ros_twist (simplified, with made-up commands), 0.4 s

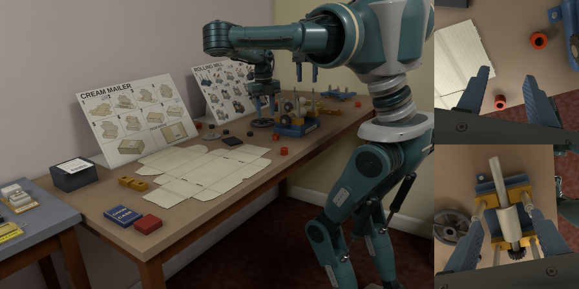R 356 -39 205, 0 1 -100, -98 -21 0, 58. L 324 230 127, 0 0 -100, -35 -94 0, 41. Base. Camera -609 1066 471, 79 -51 -34, -57 -81 -10

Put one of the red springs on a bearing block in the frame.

right_twist: {linear: {x: 0.020, y: -0.241, z: -0.010}, angular: {x: 0.00, y: 0.00, z: 0.00}}
right_gripper: {position: 0.058}
left_twist: {linear: {x: 0.021, y: -0.111, z: -0.058}, angular: {x: 0.00, y: 0.01, z: -0.71}}
left_gripper: {position: 0.041}
cmd_vel: {linear: {x: 0.000, y: 0.000}, angular: {z: 0.000}}
